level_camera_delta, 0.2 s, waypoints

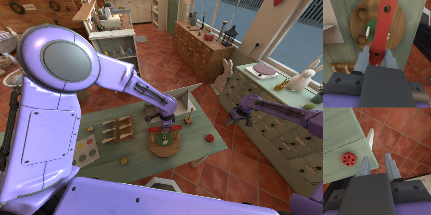R 460 622 366, 0 100 0, 99 0 12, 36. L 19 554 294, -1 100 0, 11 0 -99, 34. Base. Camera 1530, 0 78 62, 100 0 0

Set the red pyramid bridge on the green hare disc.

R500501501500498500500 L501513500500500500490 B500500500
